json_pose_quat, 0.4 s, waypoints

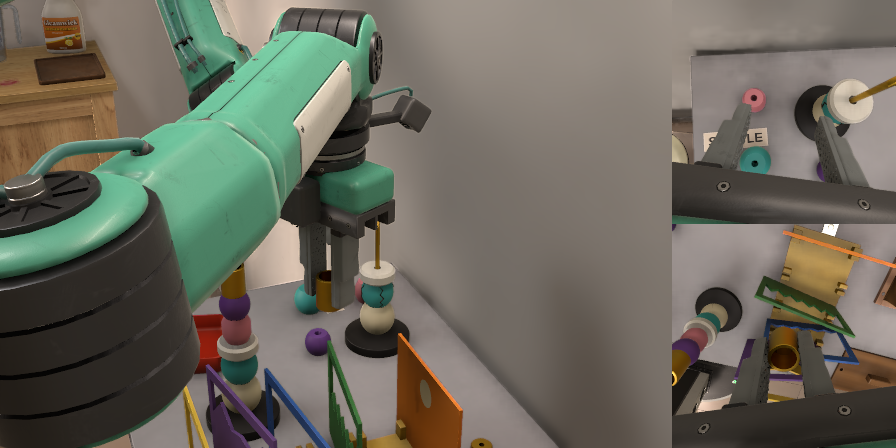R 528 -253 199, -1 -1 -100, 49 -87 0, 23. L 616 1 114, 57 -10 -81, -18 -98 -1, 54. Camera 344 -905 590, 25 86 -44, 96 -29 -2
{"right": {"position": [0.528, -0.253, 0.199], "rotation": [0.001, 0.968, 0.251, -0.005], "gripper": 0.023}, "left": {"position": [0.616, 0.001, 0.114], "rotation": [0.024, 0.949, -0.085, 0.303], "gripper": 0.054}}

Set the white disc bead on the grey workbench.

{"right": {"position": [0.529, -0.253, 0.198], "rotation": [0.000, 0.967, 0.256, -0.003], "gripper": 0.000}, "left": {"position": [0.603, -0.054, 0.124], "rotation": [0.027, 0.949, -0.084, 0.301]}}
